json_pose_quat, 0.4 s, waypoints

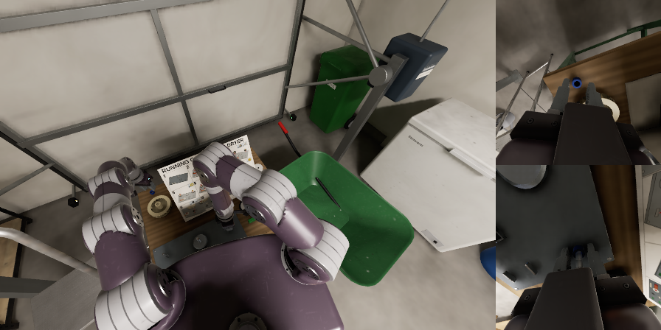R 310 0 27, 0 -1 -100, 100 1 0, 35. L 590 359 52, 10 -3 -99, -30 -96 0, 34. Base. Camera 14 -16 907, 56 -15 -82, -25 -97 0
{"right": {"position": [0.310, 0.000, 0.027], "rotation": [0.001, 0.702, 0.712, -0.002], "gripper": 0.035}, "left": {"position": [0.590, 0.359, 0.052], "rotation": [0.007, 0.988, -0.149, 0.050], "gripper": 0.034}, "base": [0.000, 0.000, 0.000]}

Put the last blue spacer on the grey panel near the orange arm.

{"right": {"rotation": [0.001, 0.701, 0.713, -0.002]}, "left": {"position": [0.589, 0.361, 0.016]}}
